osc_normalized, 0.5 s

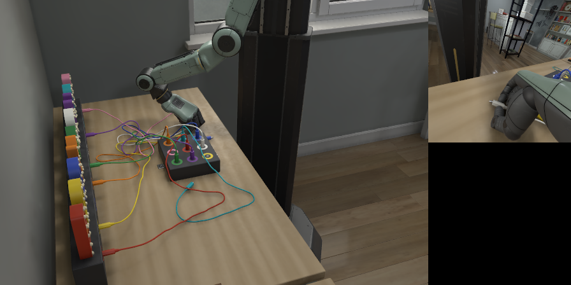R 52 -278 -3, -33 10 -94, 29 96 0, 2, tips 23 39 128, 24 69 130, 8 52 89, -14 48 80. Base. Camera 1432 187 840, -82 -22 -53, -26 97 -1

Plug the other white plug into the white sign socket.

[0.005, 0.000, 0.015, 0.000, 0.000, 0.000, 1.00, 0.013, 0.084, -0.041, 0.017, -0.076, -0.042, 0.000, -0.004, -0.039, 0.000, 0.000, -0.033, 0.000, 0.000, 0.000]
